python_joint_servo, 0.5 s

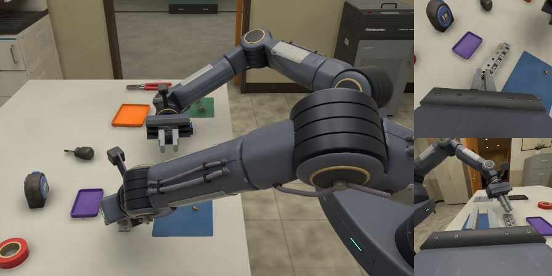R joints 60 70 54 75 17 76 64, 517 -230 110, 9 100 1, 100 -9 -1, 19. L joints -10 66 11 68 17 29 106, 632 -107 44, 24 -66 -72, -94 -35 0, 7. Torso joints 474. Camera 572 506 585, -17 -83 -53, -98 19 0
right.servo_j([1.056, 1.214, 0.935, 1.316, 0.296, 1.334, 1.123])
right.gripper.move(0.019)
left.servo_j([-0.171, 1.153, 0.189, 1.180, 0.304, 0.500, 1.854])
left.gripper.move(0.007)
torso.move(0.474)

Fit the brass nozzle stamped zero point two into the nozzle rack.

left.servo_j([-0.197, 1.161, 0.171, 1.168, 0.304, 0.494, 1.878])
left.gripper.move(0.000)
